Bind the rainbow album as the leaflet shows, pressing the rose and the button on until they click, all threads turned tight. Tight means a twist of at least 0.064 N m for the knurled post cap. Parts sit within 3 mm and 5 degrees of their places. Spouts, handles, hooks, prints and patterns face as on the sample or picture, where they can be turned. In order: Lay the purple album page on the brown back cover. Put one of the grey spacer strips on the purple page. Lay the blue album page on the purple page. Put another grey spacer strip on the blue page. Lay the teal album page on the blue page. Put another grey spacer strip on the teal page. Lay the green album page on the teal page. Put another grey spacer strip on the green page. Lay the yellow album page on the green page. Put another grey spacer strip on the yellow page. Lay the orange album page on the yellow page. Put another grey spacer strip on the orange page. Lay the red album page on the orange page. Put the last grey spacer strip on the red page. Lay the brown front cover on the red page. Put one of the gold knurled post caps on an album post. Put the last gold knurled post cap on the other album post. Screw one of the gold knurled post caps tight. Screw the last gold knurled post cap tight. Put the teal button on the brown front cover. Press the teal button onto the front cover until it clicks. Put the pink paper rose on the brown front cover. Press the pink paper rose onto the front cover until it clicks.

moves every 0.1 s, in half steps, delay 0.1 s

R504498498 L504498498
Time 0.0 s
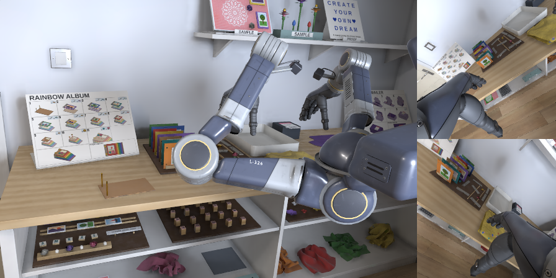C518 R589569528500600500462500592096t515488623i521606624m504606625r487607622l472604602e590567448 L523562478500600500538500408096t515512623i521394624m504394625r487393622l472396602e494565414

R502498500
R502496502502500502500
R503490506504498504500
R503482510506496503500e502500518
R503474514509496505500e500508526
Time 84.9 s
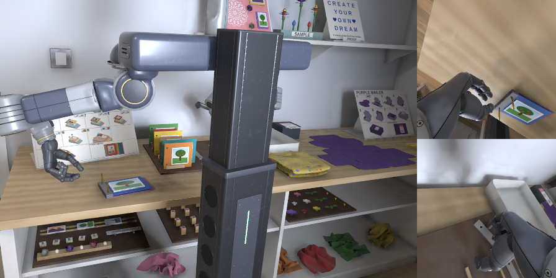C518 R517634664493599490554512584046t515505622i515589623m506544574r490540566l479539560e564564595 L394622518590544504542413527011t515466625i523440625m506440625r490460566l479460559e381557449

R506474501
R506476501
hold
hold
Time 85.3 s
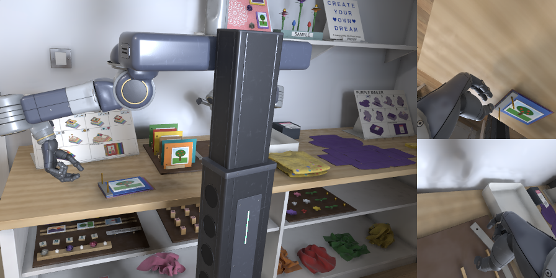C518 R518629665493599490554512584046t515505622i515588623m506544574r490540566l479539560e566562595 L394622518589544504542413527011t515466625i523440625m506440625r490460566l479460559e381557449

R502498498
hold
R502498500502502498500t500501498i500497495 L504498502502500502500t500504500i500497500m500497500
R503492508506514495500t501507492i501488485 L515498515512504503500
R503486514509526493500t501511485i501489486 L529496529525508506500
R503484516511530491500t501511487i501490491e459488518 L542494546539514508500
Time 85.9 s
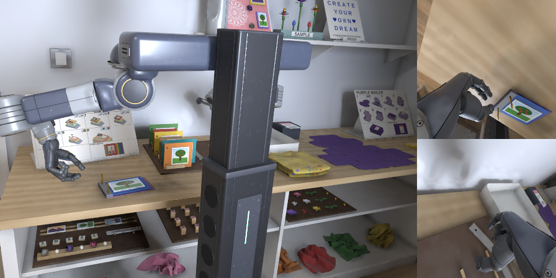C518 R518628665495600492558510581040t515507620i516582617m506544574r490540566l479539560e564561595 L395622519589545505543413523015t515468625i523438625m506438625r490460566l479460559e381558448

R505488516511528491500t501510492i500498498 L556490561549518512500
R505500510507520493500t500502497i500496499 L565488574559520513500e519540486
R502514504504510498500t500502499i500499499 L568488580566522514500e525550488
R502526500502504500500i501497499m500500499r500500499l500500499 L568486582568522514500e532564493
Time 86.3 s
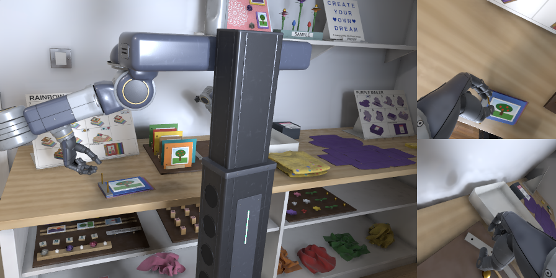C518 R519626669500600500573500568024t517520607i516574608m506544574r490540566l479539560e557560598 L406621533586549510550415485017t515470625i524437625m506437625r490460566l479460559e385565445

R502528500i500499500m500500501r499500500l501500500 L568486582570522514500e536570501
R500518498i500499500m500500499 L568490582570522514500e539572508
Rt500502499i500497499m500500497r500500498l500500498 L570494582570522514500
Rt500501500i500499500m500500499r501500500l500499500 L572500580568522516500
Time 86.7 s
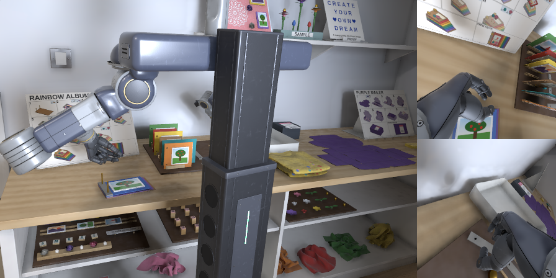C518 R519632670500600500574500567022t516521606i517571607m506544574r490540566l479539560e555562598 L423618555584550523550447432018t515470625i524437625m506437625r490460566l479460559e395584446

Rt500504500i500497500m500500499r500500498l500500499 L573506578566522514500
Rt500501501i499501501m500500502r500500501l500500501 L570508568557518513500e554566539
L563510556547514510500
Ri500502500 L554514545535512507500
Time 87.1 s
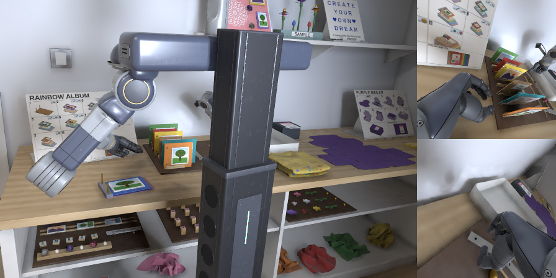C518 R519632670500600500574500567018t516523607i517570607m506543573r490540565l479539559e555562598 L439618571583545532541489409018t515470625i524437625m506437625r490460566l479460559e407599453

Ri500501500 L549514534523508506500
L542510522512504503500
L534508515
L519506506
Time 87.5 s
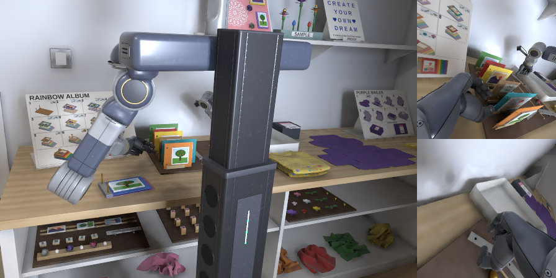C518 R519632670500600500574500567019t516523607i517571608m506544574r490540566l478539559e555562598 L449621579584543534535504407018t515470625i524437625m506437625r490460566l479460559e413604459

L506502499
hold
hold
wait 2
L498498496
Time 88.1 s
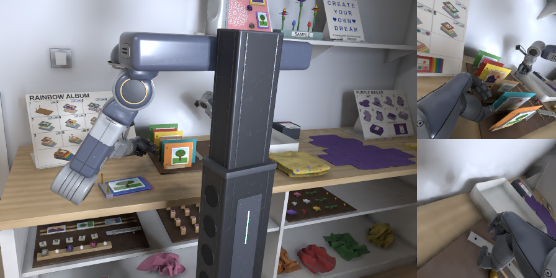C518 R519632670500600500574500567019t516523607i517571608m506544574r490540566l478539559e555562598 L450621579584543534536504407018t515470625i524437625m506437625r490460566l479460559e413604459

hold
hold
L500500496
hold
hold
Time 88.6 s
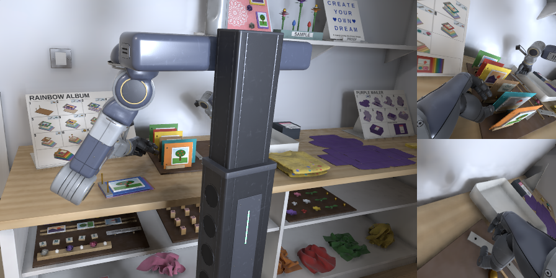C518 R519632670500600500574500567019t516523607i517571608m506544574r490540566l478539559e555562598 L450621579584543534536504407018t515470625i524437625m506437625r490460566l479460559e413604459

R502518498 L516504505502500500500
R502534498498500500500 L533508511e505506516
R500536498 L537508513e504504518
R500528500 L529506509e503504514
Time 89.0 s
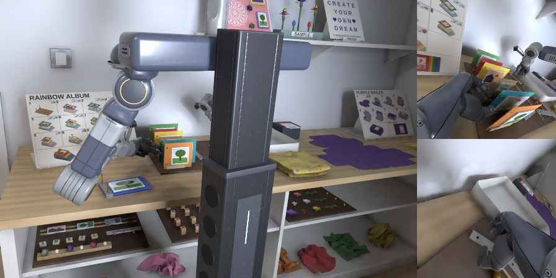C518 R520637670500600499574501567019t516523607i517571608m506544574r490540566l478539559e553565597 L455622581584542534536505407018t515470625i524437625m506437625r490460566l479460559e414605461

R500516498 L516504505e503504508
Le500502504
hold
hold
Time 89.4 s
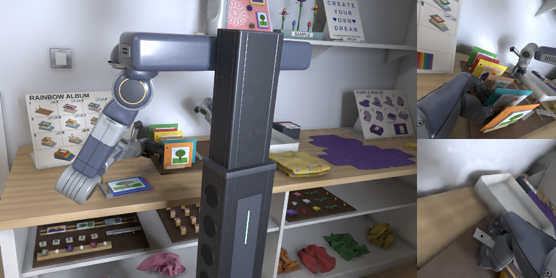C518 R520639670500600500574500567019t516523607i517571607m506544574r490540566l478539559e553566597 L458623582584542534536505407018t515470625i524437625m506437625r490460566l479460559e415606462

Rt501499500
Rt501499499
Rt501505500i500496501 Lt500494500i500504500m500505500
hold
R500500496500500500500t500504500i500496500 Lt500494500i500504500m500505500
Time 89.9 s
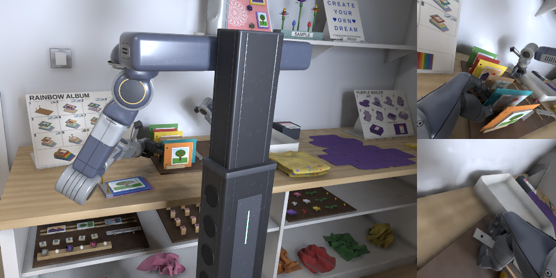C518 R520639670500600500574500567017t517525606i517569607m506544574r490540566l478539559e553566597 L457623582584542534536505407013t515467625i524439625m506439625r490460566l479460559e415606462

Rt500502500i501495501 Lt500495500i500504500m500505500
Lt500495500i500504500m500505500
Rt500502500i500496501 Lt500495500i500504500m500505500
Rt500502500i500495500 Lt500495500i500505500m500505500
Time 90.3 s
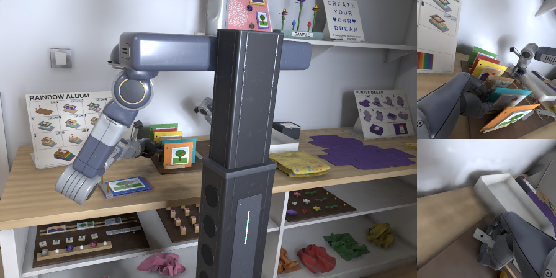C518 R520639670500600500574500567010t517528607i518564608m506544574r490540566l478539559e553566597 L457623582584542534536505407000t515461625i524445625m506446626r490460566l479460559e415606462

Rt500503500i500495500 Lt500499499i500505500m500500499
Rt500500499i500499500 Lt501493497i499502499m500503498
Rt500501499i500498499m500500499r500500499l501500499 Lt502485495i499503498m499506497r500500498l500500498
Rt500502498m500500497r500500497l501500497 Lt502479492i498506497m499509496r500500497
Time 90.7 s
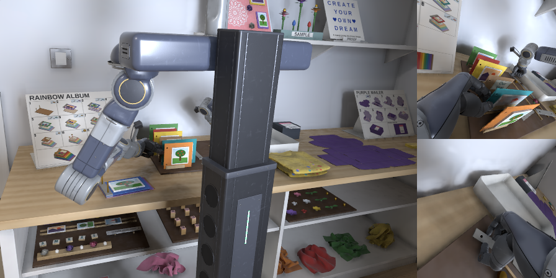C518 R520639670500600500574500567009t517529606i518562608m506543574r490540566l479539559e553566597 L457623582584542534536505407000t515459624i524446625m506447625r490460565l479460559e415606462

Rt501504499i501496499 Li498508496l501500497
Rm500500497r500500497 Li498509496m499510495r500500497
Rt500503499m500500497r500500497l500500498 Lr500500497l501499498
R500494498m500500497l500500498 L500492498l500500498
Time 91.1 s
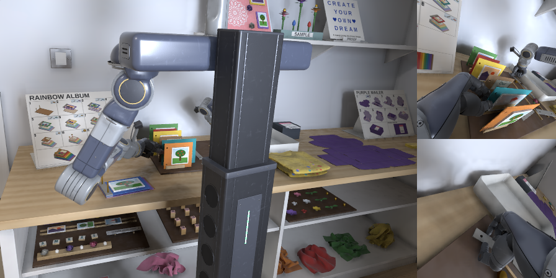C518 R520639670500600500574500567008t518530606i518563608m506544570r490540562l479539556e553566597 L457623582584542534536505407000t515458624i524446625m505447625r491460561l479460556e415606462

R500478496 L500474498r500500497l500500498
R497462488500494500500m500500497r500501498l500501498 L500452496
R489458469500484500500 L499430494500500498500r500499497l500499498
R483460449500476500500e546482494 L497418492498498498500
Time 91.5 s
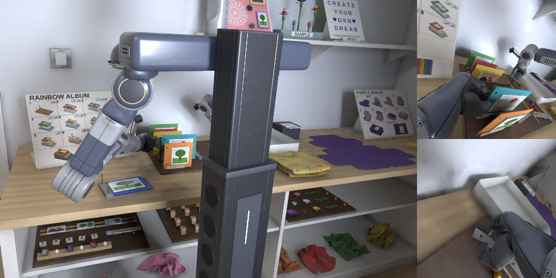C518 R519634668500600500572500570008t518530607i518563608m506544567r490541560l479540554e555565597 L457616582584542534536505407000t515458624i524446625m505447625r491460559l479460554e412605462

R474460432500466500500m500501499r499501499l500501499e553480489 L489422487492498497500
R468460415500456500500e557482485 L478432480485498493500r499499499l500499498
R461458403500448500500e557478483 L465442467475496488500
R456456396498444500500 L451448452464496483500
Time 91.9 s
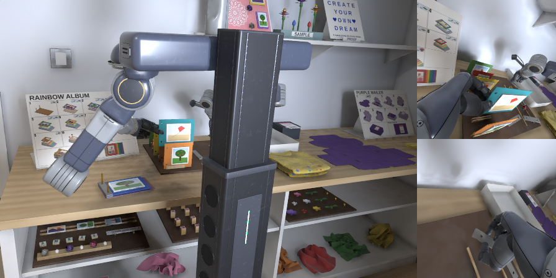C518 R513626652500600500549500587008t518530607i518563608m506544565r490542559l478541553e568560594 L454600579585542532537495407000t515458624i524446625m505447625r490459557l478459552e407601464

R454456390498444500500 L438448439456494478500r500499499e444446481
R454458388498444500500 L431452430450494477500e441436475
R452460390498444500500 L429466422445494475500e451438468
R450464390500446500500 L430488418443494473500e466448463
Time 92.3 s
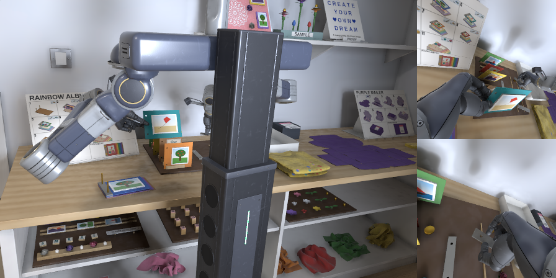C518 R501615625501600500502500600008t518530607i518563608m506545565r490542558l478541553e578554590 L438589562590537521538452421000t515458624i524446625m505447625r490458556l478458551e393587457

R450470390500448500500 L438518415445494473500e486464457
R448476390498448500500 L444544417447494475500
R444480389498450500500e474494518 L450560416448494477500
R442486391498452502500e458492524 L454568416445494475500
